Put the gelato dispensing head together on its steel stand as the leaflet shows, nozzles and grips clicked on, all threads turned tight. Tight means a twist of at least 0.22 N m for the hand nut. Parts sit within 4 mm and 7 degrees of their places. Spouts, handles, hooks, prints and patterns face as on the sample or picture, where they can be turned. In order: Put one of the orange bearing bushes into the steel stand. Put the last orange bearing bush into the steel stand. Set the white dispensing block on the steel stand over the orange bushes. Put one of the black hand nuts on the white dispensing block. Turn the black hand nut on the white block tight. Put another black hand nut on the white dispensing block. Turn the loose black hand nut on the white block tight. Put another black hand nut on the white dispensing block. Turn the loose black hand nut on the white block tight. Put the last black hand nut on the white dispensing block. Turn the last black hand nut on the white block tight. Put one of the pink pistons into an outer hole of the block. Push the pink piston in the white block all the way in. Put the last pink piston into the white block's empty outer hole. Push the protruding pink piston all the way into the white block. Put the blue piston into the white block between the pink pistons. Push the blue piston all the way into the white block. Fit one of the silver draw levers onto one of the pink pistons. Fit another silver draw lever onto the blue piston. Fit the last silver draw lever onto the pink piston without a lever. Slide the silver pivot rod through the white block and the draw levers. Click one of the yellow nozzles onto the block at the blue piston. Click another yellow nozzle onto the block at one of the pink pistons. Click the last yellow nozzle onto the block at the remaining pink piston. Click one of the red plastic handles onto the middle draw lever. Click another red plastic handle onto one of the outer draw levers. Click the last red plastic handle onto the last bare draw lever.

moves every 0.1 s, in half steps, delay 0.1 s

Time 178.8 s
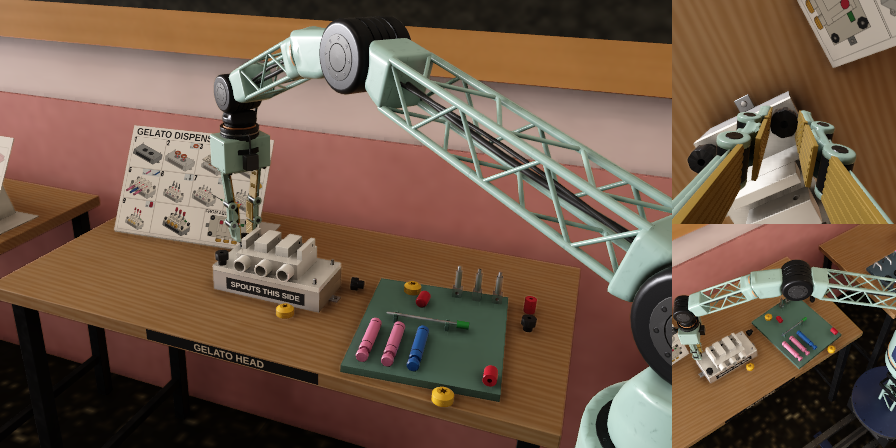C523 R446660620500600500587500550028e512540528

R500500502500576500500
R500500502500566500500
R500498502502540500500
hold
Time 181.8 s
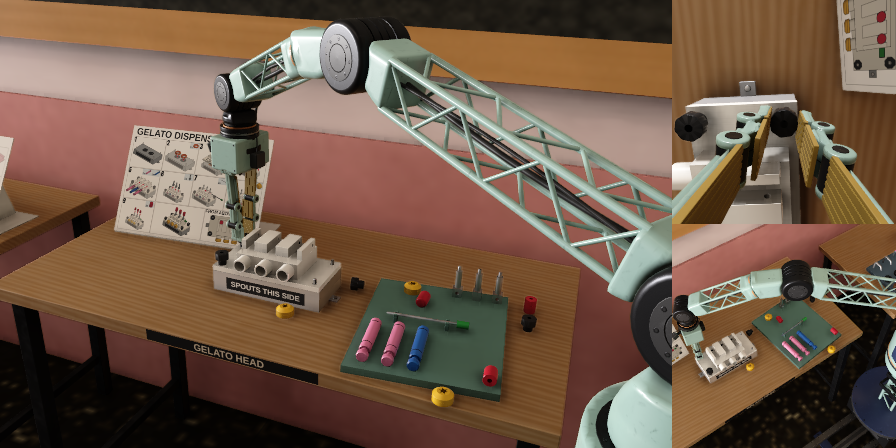C523 R446660620500600500560500580029e512540528

R500502502500582500500
R500502502500582500500
R500502502500578500500
R500502502500570500500
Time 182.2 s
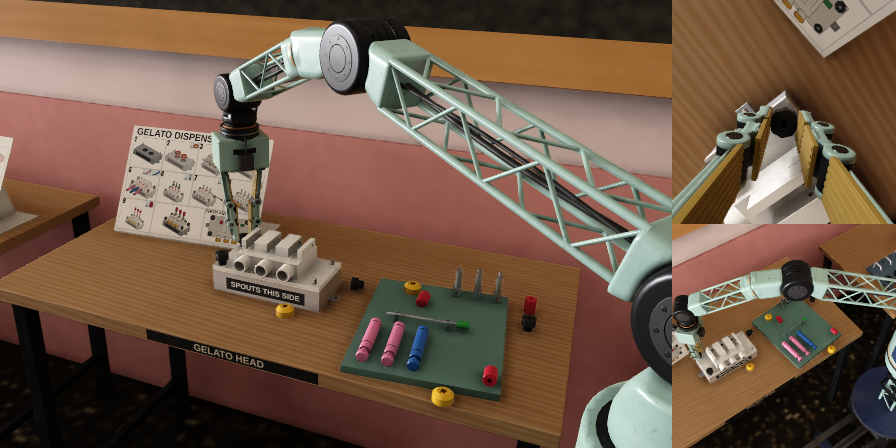C523 R446660620500600500597500523028e512540529

R500502502500542502500
R500502502500516502500
hold
hold
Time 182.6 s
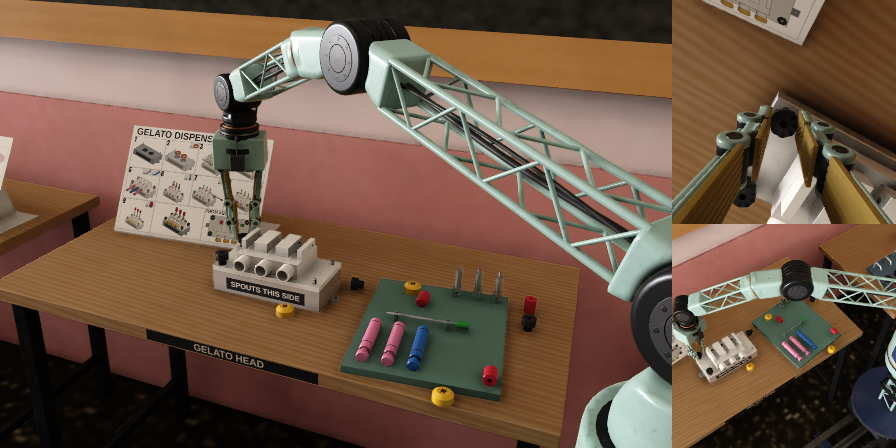C523 R446660620500600500600500497028e512540529

R500502502500498502510
R500502502500490502508
R500502502500466502500
R500500500500442502500
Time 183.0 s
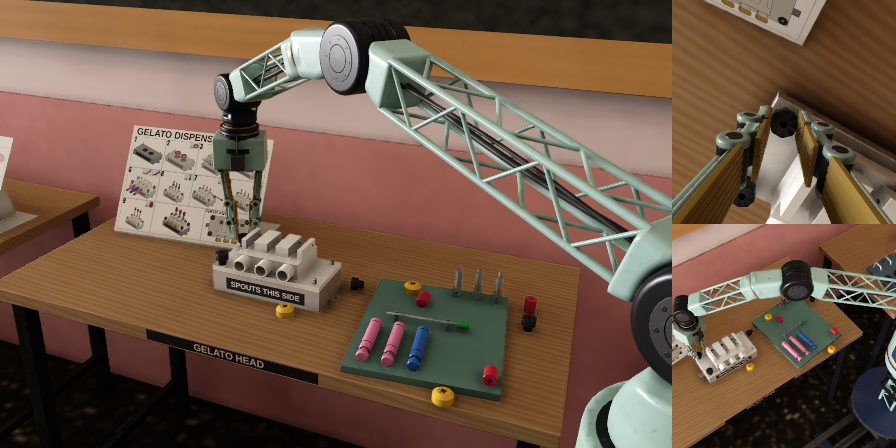C523 R446660620500600500600500503037e513540529

R500498500500426500500
R500498500502420500500
R500502500500418500500
R500500498500418500500
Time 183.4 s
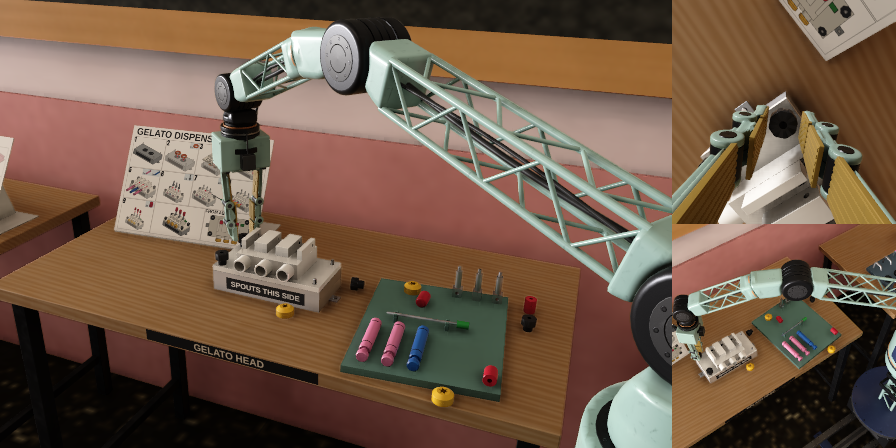C523 R446660620500600500583500556037e513540529

R500502500500418500500
R500500500500418500500
R500500500500418500500
R500500500500420500500
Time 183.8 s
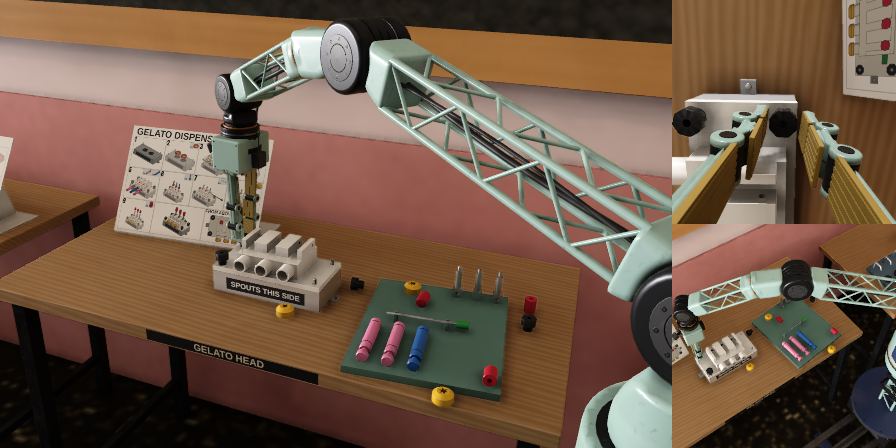C523 R446660620500600500535500594037e513540529

R500500500502426500500
R500500500502446500487
R500500498500478500500
R500500500500516500500
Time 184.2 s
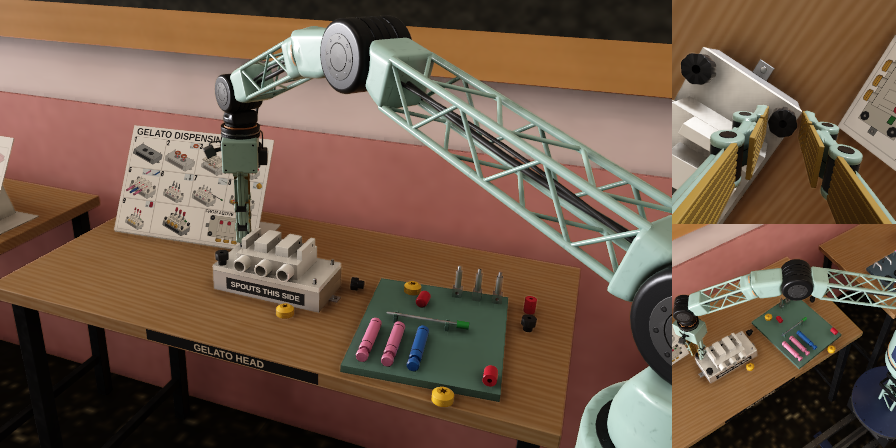C523 R446661620499600500490500600036e513540528

R500500502500550500500
R500500502500570500500
R500500502500578500500
R500500502500582500490
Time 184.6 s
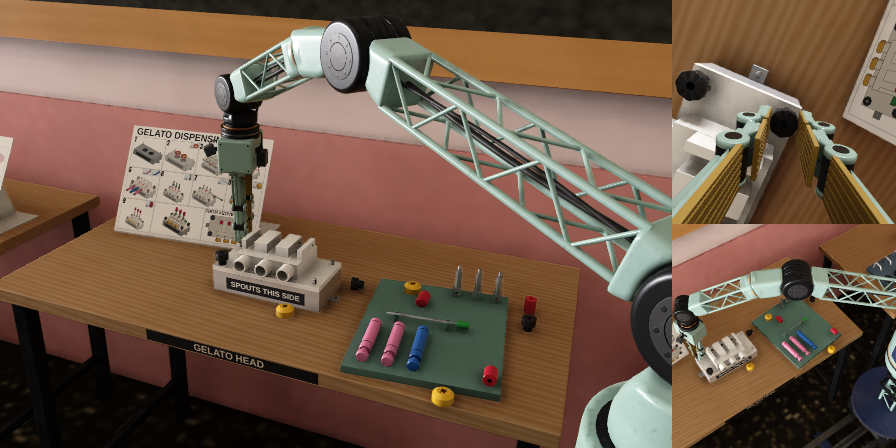C523 R446661619500600500526500597029e513539528

R500500502500584500500
R500500502500584502500
R500500502500582502500
R500500502500582500500
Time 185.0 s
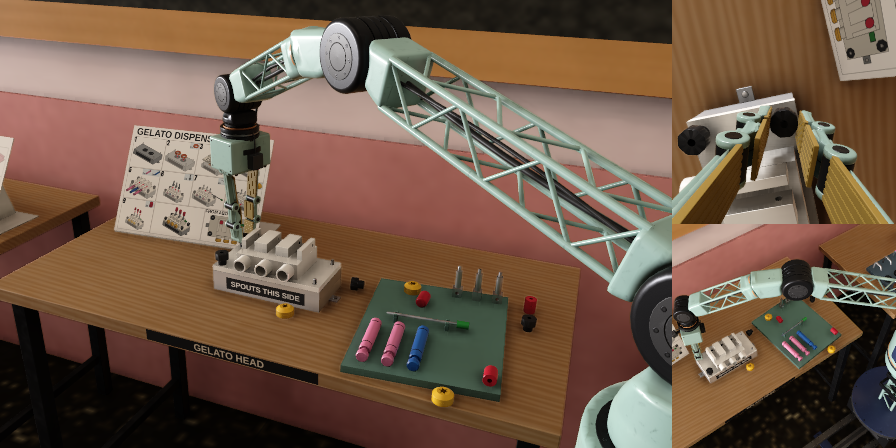C523 R446661619499600501577500564029e513539528

R500500502498582500500
R500500502498580502500
R500500502500570502500
R500500502500542502504
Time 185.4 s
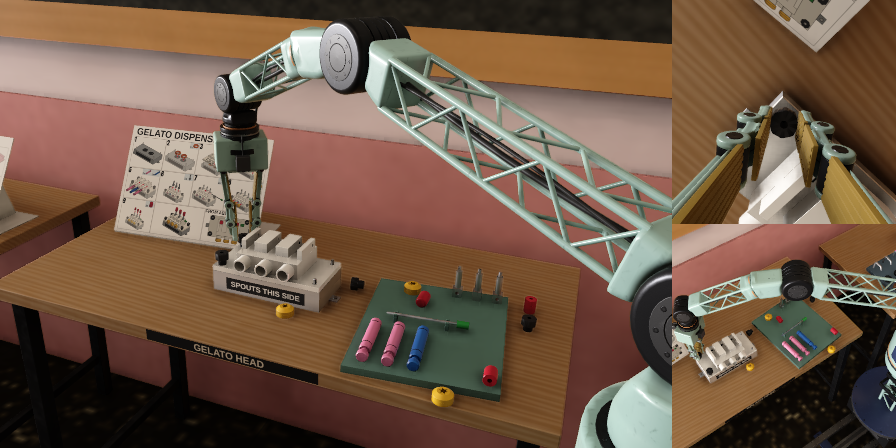C523 R446661620500600500599500516028e512540528

hold
hold
R500500502500500502500
hold
hold
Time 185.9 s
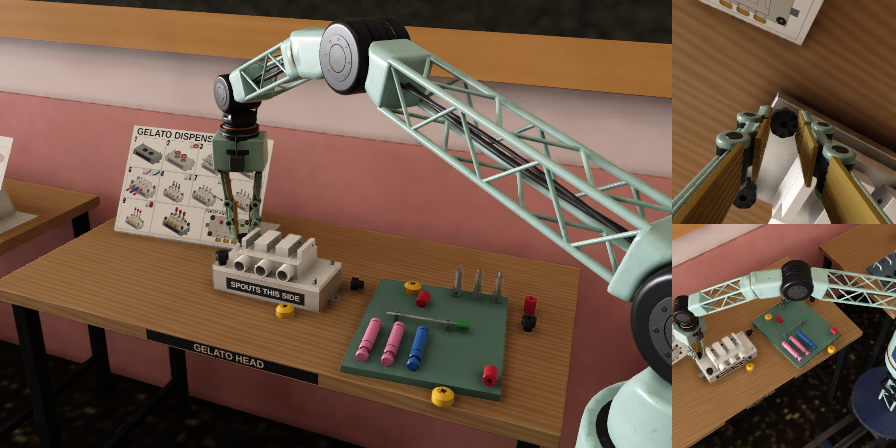C523 R446661620500600500600500497028e512540528

R500500502500496502510
R500500502500490502508
R500500500500466502500
R500500498500440500500
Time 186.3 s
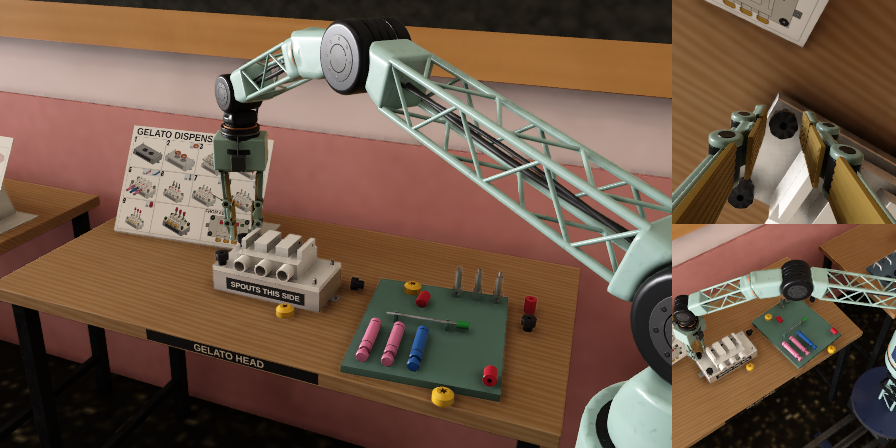C523 R446661620499600500600501509037e513540529

R500500498500426500500
R500500500500420500500
R500500500500418500500
R500500500500418500500
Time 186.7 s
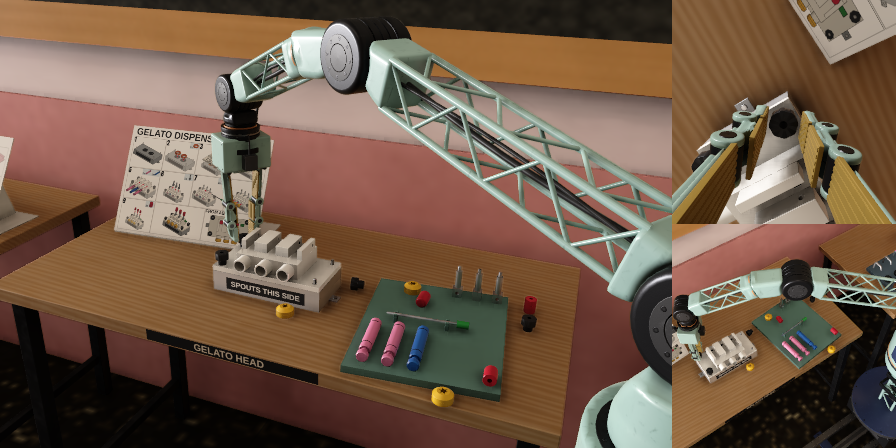C523 R446661620499600500578501563037e513540529

R500500500500418500500
R500500500502418500500
R500500500502418500500
R500500500500422500500
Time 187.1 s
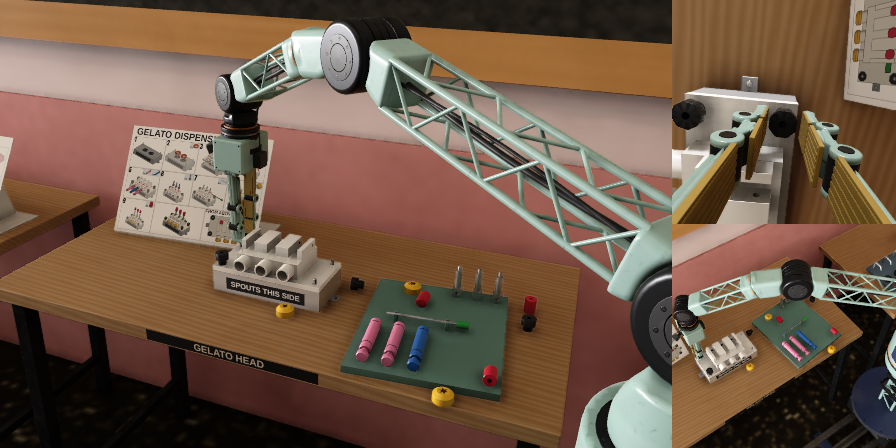C523 R446661620499600500527500596037e513540528

R500500500500426500500
R500500500500446500487
hold
R500500500500508500500
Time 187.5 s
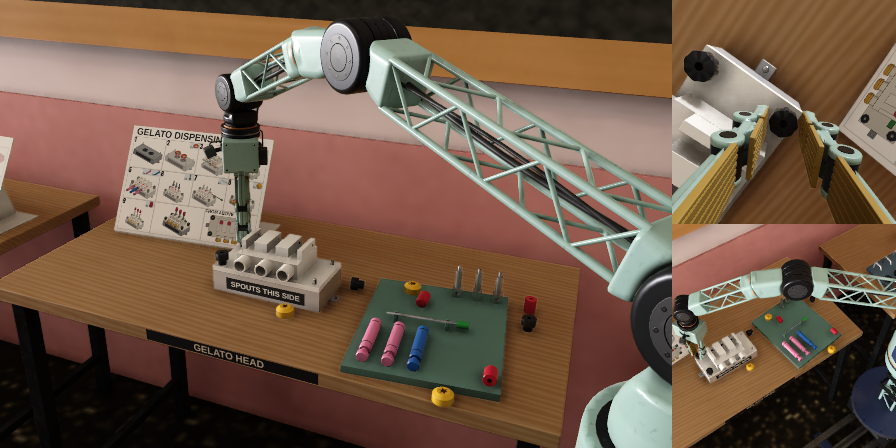C523 R446660620499600500488500599031e513540529

R500500502500530500500
R500500502500530500500
R500500502500516500500
R500500502500504500490
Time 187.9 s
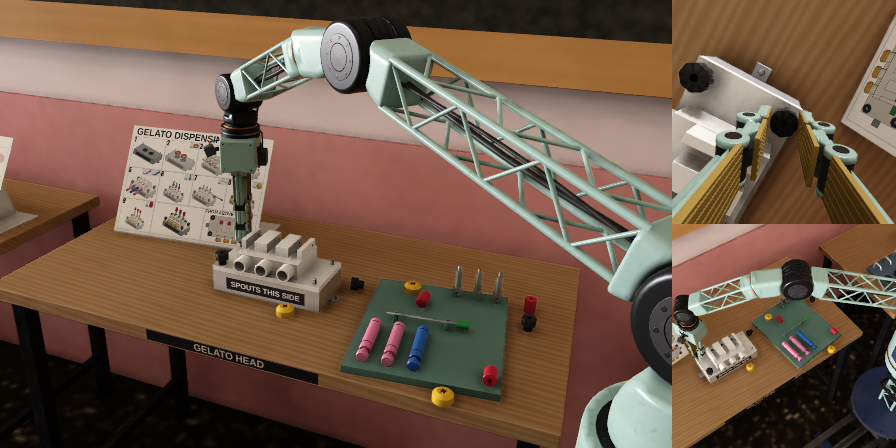C523 R446660620499600500505500600029e513540529

hold
hold
hold
hold
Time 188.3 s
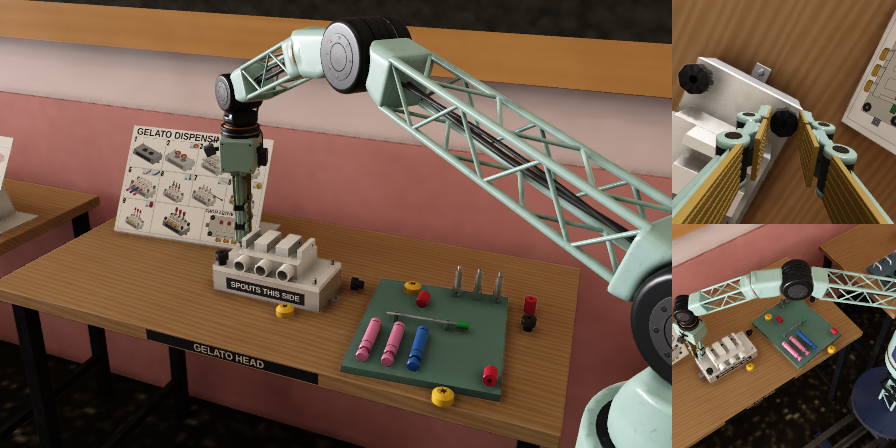C523 R446660620499600500505500600029e513540529

hold
R500500502500516500500
R500500502500530500500
R500500502500540500500
R500500502500546500500
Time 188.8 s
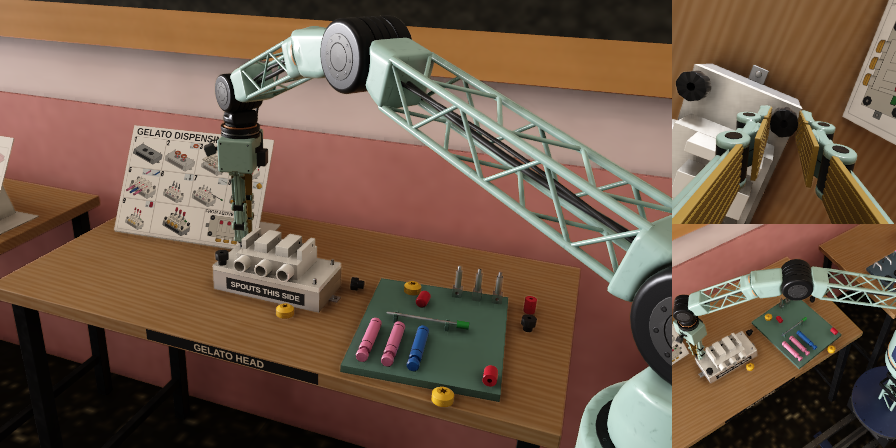C523 R446660620499600500519500598029e513539528

R500500502500550500500
R500500502500550500500
R500500502500550500500
R500500502498550500500
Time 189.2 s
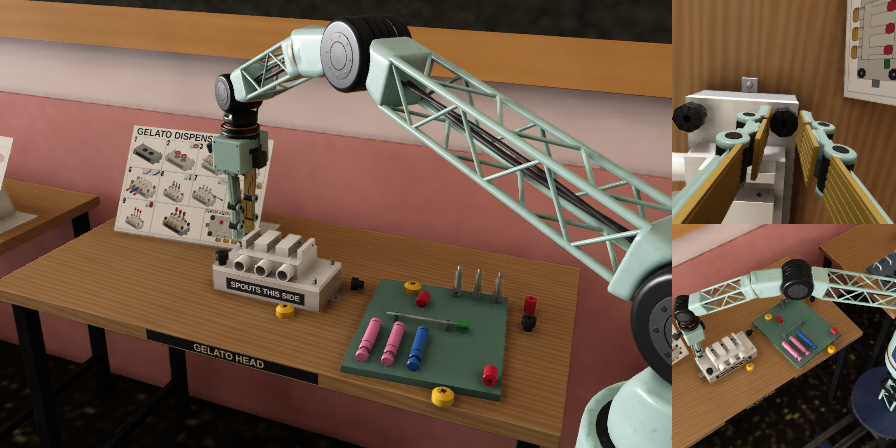C523 R446660619499600500553500585029e513539528

R500500502498550500500
R500500502500550500500
R500500502500550502500
R500500502500550502500
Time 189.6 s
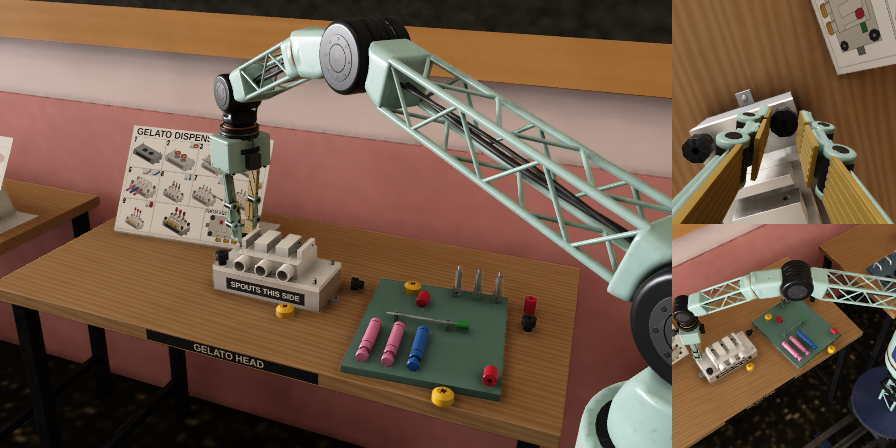C523 R446660620500600500580500560029e513540528

R500500502500548502500
R500500502500548500500
R500500502500550500500
R500500502500548502500
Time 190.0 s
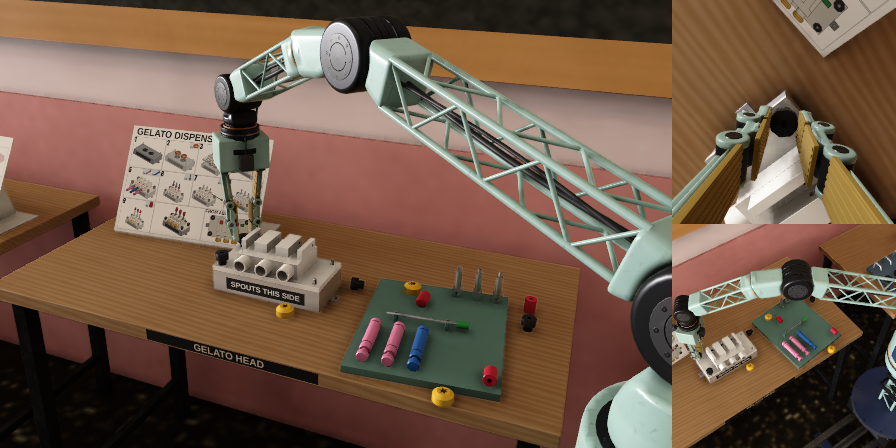C523 R446660620500600500596500527029e513540528

R500500502500542502500
R500500502500536500500
R500500500500522500500
hold
